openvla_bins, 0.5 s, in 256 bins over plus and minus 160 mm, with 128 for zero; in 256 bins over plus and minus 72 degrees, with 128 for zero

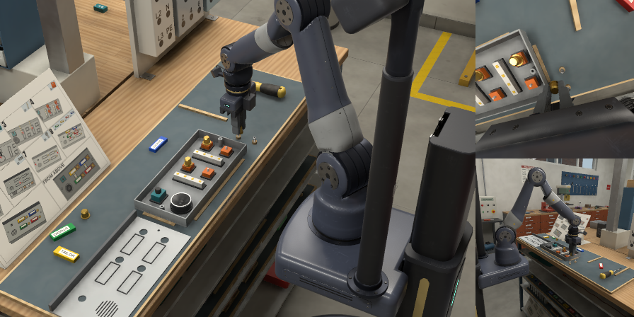R 3 -84 2005, 2 77 64, 51 -56 66, 17. Base. Camera 1293, -2 -77 -64

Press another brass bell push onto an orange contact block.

103 153 108 128 125 126 0 128 128 128
